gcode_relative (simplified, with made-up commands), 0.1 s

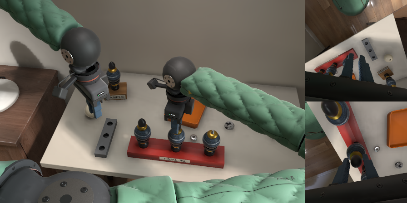R 554 -305 153, 0 0 -100, 100 -5 0, 32. L 439 -104 282, 0 0 -100, 58 81 0, 14. Base. Camera -78 -430 913, 67 21 -71, 28 -96 -2

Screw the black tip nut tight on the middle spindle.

T1 G91 G1 X0.0 Y0.0 Z0.0 A0.0 B0.0 C-0.2 S37.5
